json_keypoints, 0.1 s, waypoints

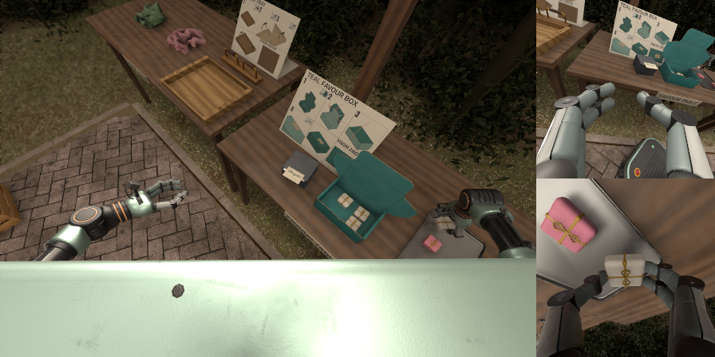R 337 -667 58, 2 -32 -95, 100 3 1, 45, tips 0 -32 145, 12 31 146, -12 31 146. L 408 286 206, 57 -73 -36, -71 -67 24, 30, tips 0 24 146, 12 -23 147, -12 -23 147. Base. Camera 118 -1 825, 47 0 -88, -1 -100 0
{"right": {"points": [335.4, -628.9, 171.9, 304.7, -667.9, 57.9, 370.1, -666.3, 58.5], "thumb": [0.0, -31.6, 145.3], "index": [11.5, 31.0, 146.3], "middle": [-11.5, 30.7, 146.3]}, "left": {"points": [338.9, 374.2, 249.3, 390.0, 269.3, 211.8, 425.4, 302.8, 200.0], "thumb": [0.0, 24.4, 145.8], "index": [11.5, -22.9, 146.6], "middle": [-11.5, -22.9, 146.6]}, "base": [0.0, 0.0, 0.000]}

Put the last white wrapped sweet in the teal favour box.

{"right": {"points": [286.1, -561.6, 187.3, 268.5, -604.0, 73.4, 319.5, -596.5, 74.4], "thumb": [0.0, -22.1, 143.1], "index": [11.5, 24.1, 144.8], "middle": [-11.5, 22.3, 144.5]}, "left": {"points": [337.7, 374.8, 249.5, 389.0, 269.9, 212.0, 424.3, 303.4, 200.2], "thumb": [0.0, 24.4, 146.0], "index": [11.5, -22.9, 147.0], "middle": [-11.5, -22.9, 147.0]}, "base": [0.0, -0.2, 0.001]}
